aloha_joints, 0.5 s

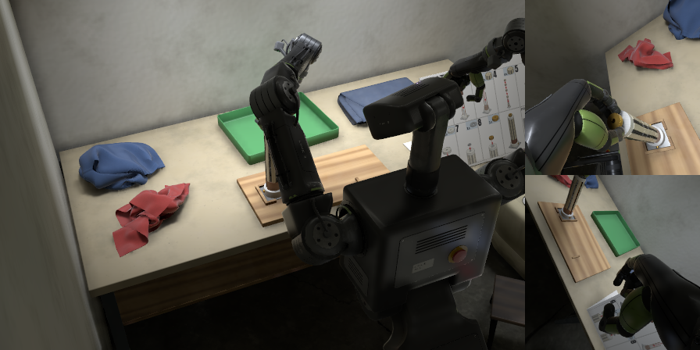R joints 126 83 -74 117 115 -95 10, 319 -317 330, 0 0 -100, 83 56 0, 18, tips 17 23 107, 17 70 108, 7 43 74, -10 40 66, -22 39 59. L joints 128 0 -130 59 119 -112 139, 523 127 258, 0 0 -100, 19 -98 0, 19, tips 16 -30 124, 23 -64 125, 6 -64 125, -10 -40 65, -21 -39 59. Torso joints 329. Base. Camera -787 631 1180, 74 -27 -62, -37 -93 -4
[2.237, 0.006, -2.275, 1.030, 2.078, -1.961, 2.418, 0.20, 0.016, -0.030, 0.124, 0.023, -0.064, 0.125, 0.006, -0.064, 0.125, -0.010, -0.040, 0.065, -0.021, -0.039, 0.059, 2.197, 1.444, -1.298, 2.043, 2.014, -1.663, 0.180, 0.19, 0.017, 0.023, 0.107, 0.017, 0.070, 0.108, 0.007, 0.043, 0.074, -0.010, 0.040, 0.066, -0.022, 0.039, 0.059, 0.329, 0.000, 0.000, 0.000]

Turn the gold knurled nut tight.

[2.347, 0.317, -2.100, 1.582, 1.678, -1.547, 1.844, 0.03, 0.015, -0.042, 0.121, 0.023, -0.057, 0.123, 0.006, -0.060, 0.123, -0.010, -0.040, 0.059, -0.021, -0.040, 0.055, 2.198, 1.440, -1.298, 2.039, 2.013, -1.665, 0.182, 0.19, 0.017, 0.023, 0.107, 0.017, 0.070, 0.108, 0.007, 0.043, 0.074, -0.010, 0.040, 0.066, -0.021, 0.039, 0.059, 0.327, 0.000, 0.000, 0.000]
